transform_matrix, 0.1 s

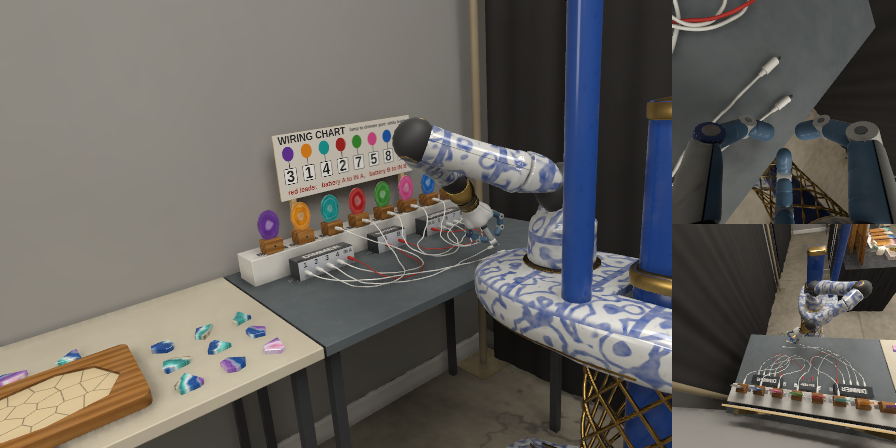R 366 -159 880, -9 -55 -83, -92 -27 28, 27, tips 0 -21 132, 19 11 133, -19 11 133. Base. Camera -492 943 1347, 81 -52 -26, -56 -82 -11
matrix: 0.379 -0.921 -0.093 0.366 -0.790 -0.270 -0.550 -0.159 0.481 0.282 -0.830 0.880; gripper: 0.027; thumb: 0.000 -0.021 0.132; index: 0.019 0.011 0.133; middle: -0.019 0.011 0.133
base: 0.000 0.000 0.000

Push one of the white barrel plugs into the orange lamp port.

matrix: 0.370 -0.924 -0.094 0.371 -0.790 -0.260 -0.556 -0.176 0.489 0.281 -0.826 0.863; gripper: 0.016; thumb: 0.000 -0.016 0.128; index: 0.009 0.006 0.126; middle: -0.010 0.006 0.127
